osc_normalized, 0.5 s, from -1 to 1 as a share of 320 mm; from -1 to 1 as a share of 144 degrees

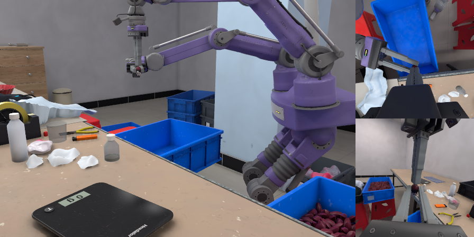R 600 160 205, -28 96 0, 96 28 2, 19. L 598 166 236, 0 0 -100, -68 73 0, 0. Camera 355 1376 333, 7 -96 -25, -100 -7 0

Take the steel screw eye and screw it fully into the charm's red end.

[0.002, 0.000, 0.000, -0.002, 0.001, 0.028, 0.78, 0.000, 0.000, 0.000, 0.000, 0.000, -0.206, 0.71]
